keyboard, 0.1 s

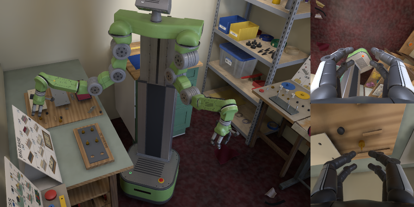R -718 1142 1379, -33 94 -9, 27 0 -96, 28, tips 19 -22 147, 18 22 147, -18 22 146, -18 -22 147. L 407 1085 1099, 0 100 0, -73 0 -69, 40, tips 18 28 147, 18 -28 146, -18 -28 146, -18 28 146. Base. Camera 2031, 3 60 80, 100 -4 0

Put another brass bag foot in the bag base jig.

R> a1 f6 w1 x1
